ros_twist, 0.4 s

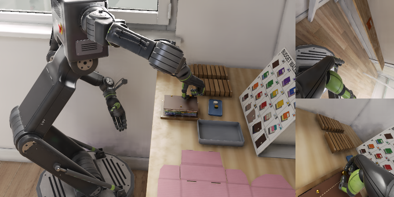R 416 -283 824, 1 0 -100, 99 13 1, 5, tips 18 32 107, 18 60 108, 6 44 74, -10 40 66, -21 40 59. L 175 -23 607, -40 -91 -8, -52 16 84, 96, tips 15 12 123, 21 -106 124, 4 -106 125, -13 -107 122, -28 -104 102. Base. Camera -337 -1427 1616, 37 78 -51, 91 -41 3

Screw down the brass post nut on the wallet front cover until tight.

right_twist: {linear: {x: -0.004, y: 0.000, z: 0.000}, angular: {x: 0.02, y: 0.01, z: -1.46}}
right_gripper: {position: 0.000}
right_thumb: {thumb_x: 0.007, thumb_y: 0.052, thumb_z: -0.035}
right_index: {index_x: 0.011, index_y: -0.050, index_z: -0.037}
right_middle: {middle_x: 0.000, middle_y: 0.000, middle_z: -0.011}
right_ring: {ring_x: 0.000, ring_y: 0.000, ring_z: -0.010}
right_little: {little_x: -0.001, little_y: 0.000, little_z: -0.008}
left_twist: {linear: {x: 0.000, y: 0.000, z: 0.000}, angular: {x: 0.00, y: 0.00, z: 0.00}}
left_gripper: {position: 0.096}
left_thumb: {thumb_x: 0.000, thumb_y: 0.000, thumb_z: 0.000}
left_index: {index_x: 0.000, index_y: 0.000, index_z: 0.000}
left_middle: {middle_x: 0.000, middle_y: 0.000, middle_z: 0.000}
left_ring: {ring_x: 0.000, ring_y: 0.000, ring_z: 0.000}
left_little: {little_x: 0.000, little_y: 0.000, little_z: 0.000}
cmd_vel: {linear: {x: 0.000, y: 0.000}, angular: {z: 0.000}}
